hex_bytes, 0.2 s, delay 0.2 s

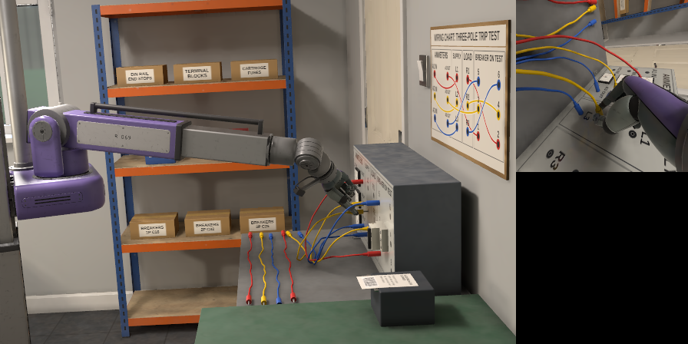R 237 462 1865, 66 74 -12, -1 17 99, 0, tips 16 38 122, 16 61 122, 7 33 73, -8 29 66, -17 31 59. Base. Camera 1391, -1 18 98, 100 5 0

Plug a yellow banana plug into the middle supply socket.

7D87FB829800800800FFF7FD85E7CF8107A97DA8007FF7F18008008007FE7FE7F2800800800
